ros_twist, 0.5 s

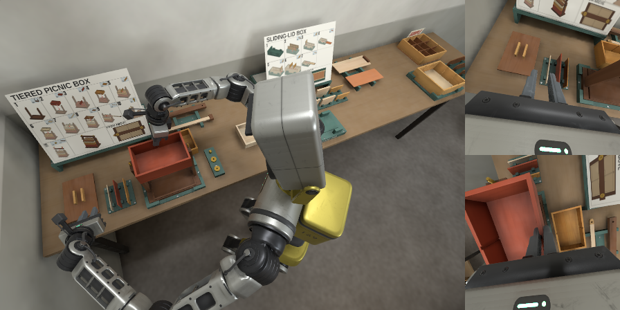R 529 6 255, 18 21 -96, 76 -65 0, 7. L 618 312 148, 60 -50 -63, -64 -77 0, 22. Base. Camera 122 300 958, 16 -46 -87, -90 -43 6

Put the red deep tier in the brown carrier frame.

right_twist: {linear: {x: 0.000, y: 0.000, z: -0.213}, angular: {x: 0.00, y: 0.00, z: 0.00}}
right_gripper: {position: 0.000}
left_twist: {linear: {x: 0.000, y: 0.000, z: 0.000}, angular: {x: 0.00, y: 0.00, z: 0.00}}
left_gripper: {position: 0.022}
cmd_vel: {linear: {x: 0.000, y: 0.000}, angular: {z: 0.000}}
